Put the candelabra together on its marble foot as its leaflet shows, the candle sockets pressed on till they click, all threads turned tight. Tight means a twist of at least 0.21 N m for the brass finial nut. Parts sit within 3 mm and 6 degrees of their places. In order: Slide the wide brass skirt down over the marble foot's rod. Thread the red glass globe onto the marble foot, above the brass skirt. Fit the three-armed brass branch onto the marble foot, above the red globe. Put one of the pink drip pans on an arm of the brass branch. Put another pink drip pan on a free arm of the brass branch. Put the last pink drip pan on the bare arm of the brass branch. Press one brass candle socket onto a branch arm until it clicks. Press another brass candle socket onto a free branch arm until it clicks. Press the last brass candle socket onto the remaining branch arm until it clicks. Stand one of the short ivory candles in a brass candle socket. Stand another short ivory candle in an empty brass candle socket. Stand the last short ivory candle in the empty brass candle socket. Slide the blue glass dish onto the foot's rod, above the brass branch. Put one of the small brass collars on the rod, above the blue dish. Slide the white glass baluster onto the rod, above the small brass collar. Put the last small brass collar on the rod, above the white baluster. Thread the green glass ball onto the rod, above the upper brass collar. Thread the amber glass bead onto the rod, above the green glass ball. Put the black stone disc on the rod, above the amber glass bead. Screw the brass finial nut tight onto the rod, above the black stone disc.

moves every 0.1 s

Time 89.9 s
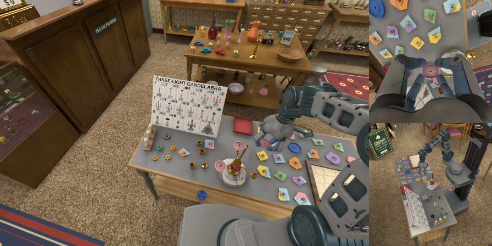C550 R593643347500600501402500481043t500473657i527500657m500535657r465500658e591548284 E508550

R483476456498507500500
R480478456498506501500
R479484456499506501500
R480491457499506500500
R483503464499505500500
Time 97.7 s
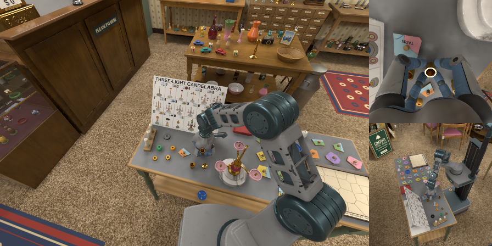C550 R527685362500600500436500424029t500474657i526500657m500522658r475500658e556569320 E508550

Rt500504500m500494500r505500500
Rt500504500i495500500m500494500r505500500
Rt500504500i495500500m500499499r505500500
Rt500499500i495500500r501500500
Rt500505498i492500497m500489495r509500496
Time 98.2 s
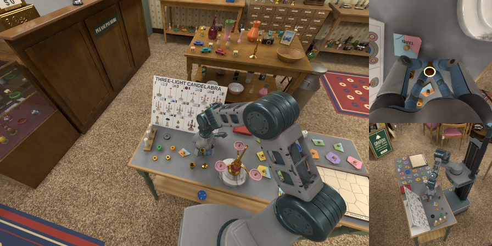C550 R527685362500600500436500424024t500476658i521500658m500520658r479500658e556569320 E508550

Rt500516491i476500486m500471484r526500485
R500499500t500527484i463500473m500460472r539500472
R500492500t500529482i460500469m500458468r542500468
R501483500500501500500
R508471499500504500500t500528483i462500471m500460469
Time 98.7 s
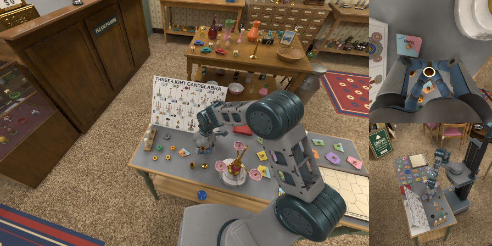C550 R528680361500600500435500424019t500478656i518500656m500516657r481500657e557567318 E508550

R517462498500507500500
R527458495500508500500
R535459494499509500500
R541462493499509500500
R544465493499509500500
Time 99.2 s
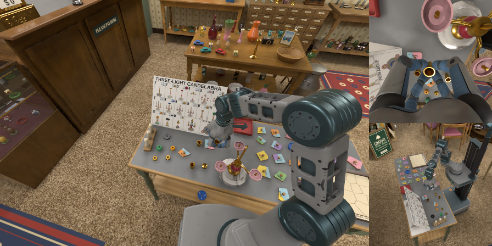C550 R545659359500600500424500435019t500478656i518500656m500516657r481500657e570555306 E508550

R546467492499509500500
R546469492499509500500
R542472493500509499500
R536477493500507499500
R527483495499505499500
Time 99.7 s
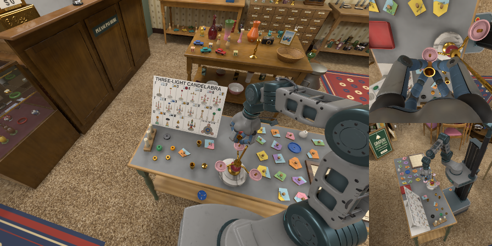C550 R566645355500600501415500447019t500478656i518500656m500516657r481500657e582549292 E508550

R518489497499504500500
R509495500
hold
hold
Ri462499471m499460470r541499468
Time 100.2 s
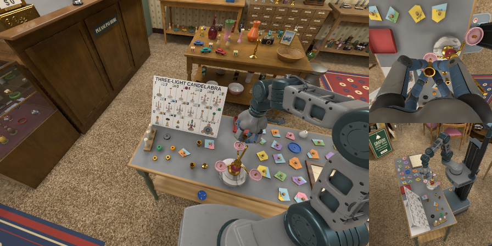C550 R570643355500600500414500450019t500478656i518500656m500516657r481500657e584549290 E508550

R499501500
R498508499
R497516499i462499470m499461470r541499468
R497518499i462499470m499461470r541499468
R499517500i462499471m499461470r541499468
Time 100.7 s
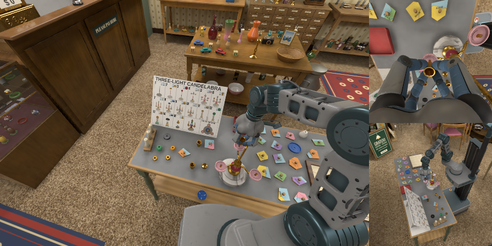C550 R569649354500600500414500450019t500478656i518500656m500516657r481500657e583550292 E508550

R500514500i462499471m499461470r541499468
R500512500i462498471m499461470r541499468
R500507500i462498471m499461471r541498468
Ri462498471m499461471r541498468
Ri462498471m499461471r541498468
Ri462498471m499461471r541498468
R500501500i462498471m499461471r541498468
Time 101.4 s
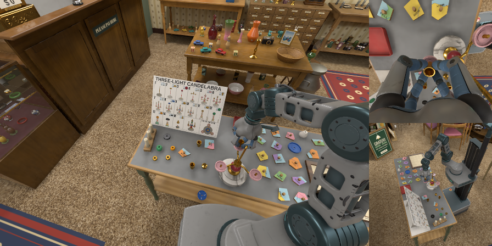C550 R569653355500600500414500450019t500478656i518500656m500516657r481500657e583551294 E508550

R500505500i462498471m499461471r541498468
R500511500i462498471m499461471r541498468
R500514500i462498471m499461471r541498468
R500515500m500459468r541500469
R501515500
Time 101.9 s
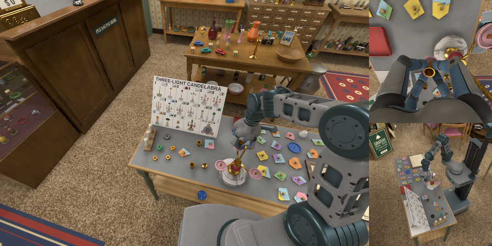C550 R569655356500600501414500450019t500478656i518500656m500516657r481500657e583551297 E508550

hold
hold
R501507498t500526485i465500474m500462471r538500472
R501500498t500521489i471500481m500468479r532500479
R500494497t500518491i476500485m500473483r528500483
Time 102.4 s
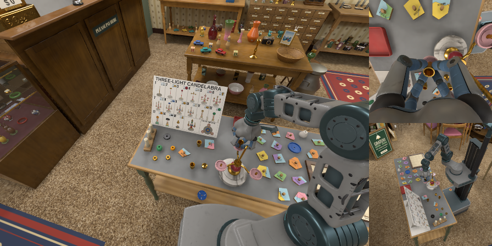C550 R569655355500600500414500450019t500477656i518500656m500515657r481500657e583551295 E508550

R500490497t500516493i479500488m500476486r524500486
R500491498t500514494i481500490m500478488r522500488
Rt500513495i482500491m500479489r519500490
Rt500512495i483500491m500480489r518500491
Rt500511495i483500491m500481489r517500491
Rt500508497i488500494m500486493r512500494
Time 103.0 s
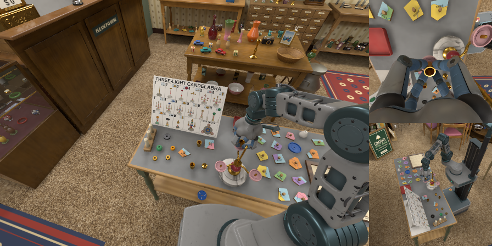C550 R569652354500600500414500450020t500477656i520500657m500517658r481500657e583550294 E508550

R500502501t500503499i496500498m500495498r504500498
R500505502t500499500i501500500m500501500r499500500
R500506502t500497500i503500500m500503500r497500500
R500505501t500495500i505500500m500505500r496500500
Rt500486500i515500500m500520499r485500499
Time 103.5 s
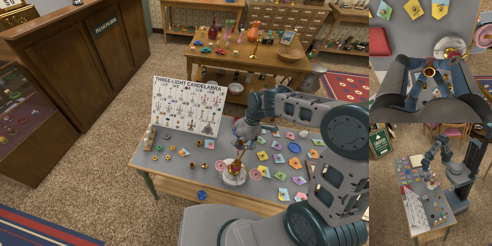C550 R569654355500600500414500450030t500472657i524500657m500521658r476500657e583551295 E508550

Rt500488500i513500500m500517499r487500500
Rt500495500i509500500m500512499
R500499500
R500492500e502502494
R499484501e502500491
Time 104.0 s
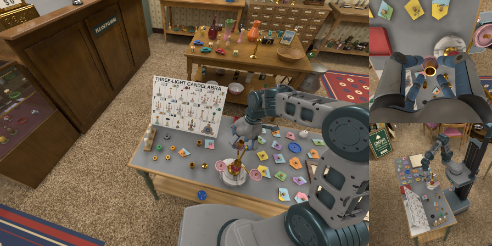C550 R569652355500600500414500450052t500465657i535500657m500536657r465500657e583550294 E508550

R491482503500498500500e498499497
R480486508500496500500m500499500e492500505
R465497514500495500500e486505517
R455506517500494500500
R449512517500493500500
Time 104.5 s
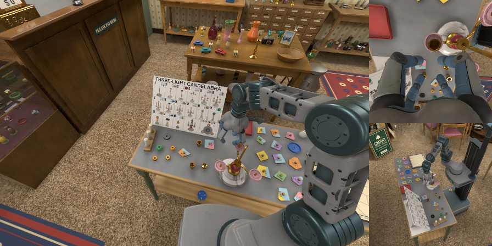C550 R553650361500600500418500443051t500465657i535500657m500535657r465500657e578552299 E508550

R447514512500493500500
R448515500500493500500
R449516488500493500500
R454516475501493500500
R459517467501493501500
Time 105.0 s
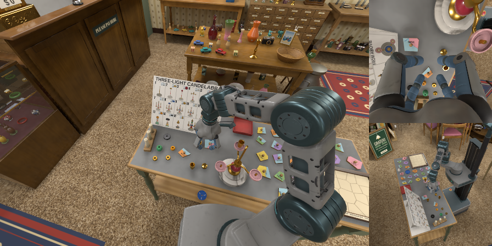C550 R527658355501600500426501433051t500465657i535500657m500535657r465500657e564555306 E508550

R464521464500493501500e483506491
R469527466500493501500e482508494
R477533473500494500500
R485536483500494500500
R493530492500496501500
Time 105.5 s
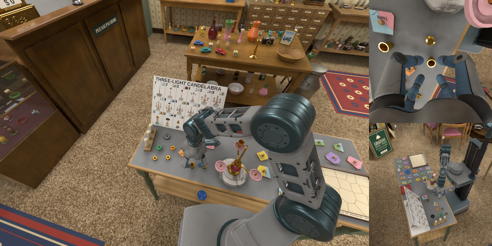C550 R514672342501600500434501425051t500465657i535500657m500535657r465500657e554559306 E508550

R498520497500497501500
R500509499
R500503500
hold
hold
R500508500t500504500i495500500m500496500r505500500
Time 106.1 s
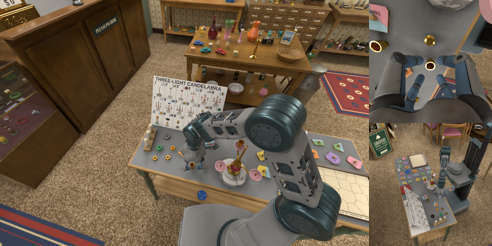C550 R514678341500600500436500423051t500465657i535500657m500535657r465500657e552562307 E508550

R500516501
R500518501m500496500r505500500
R499515500t500504500i495500500m500496500r505500500
R500509499i495500500m500496500r505500500
Rt500504500i495500500m500496500r505500500
